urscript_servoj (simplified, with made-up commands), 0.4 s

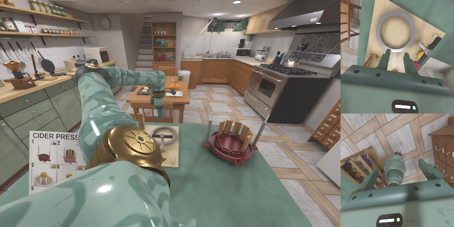R joints 151 93 -119 131 -129 141 -159, 298 -395 270, 0 1 -100, -57 -82 -1, 110. L joints 60 115 -70 90 133 -92 -10, 223 677 177, 0 -1 -100, -21 -98 1, 36. Torso joints 343. Base. Head 72 31. Camera 92 85 553, 27 81 -51, 95 -31 0
right: servoj([2.6344, 1.6201, -2.0852, 2.2850, -2.2549, 2.4683, -2.7682])
right: rq_move(0)
left: servoj([1.0545, 2.0152, -1.2304, 1.5676, 2.3210, -1.5988, -0.1710])
left: rq_move(171)
set_torso([0.343])
set_base([0.000, 0.000, 0.0000])
set_head([1.2507, 0.5403])

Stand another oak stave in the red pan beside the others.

right: servoj([2.6333, 1.6197, -2.0864, 2.2855, -2.2555, 2.4669, -2.7669])
left: servoj([1.1772, 1.9498, -1.3859, 1.0923, 2.3833, -1.6857, -0.6918])
set_base([0.000, 0.000, -0.0002])
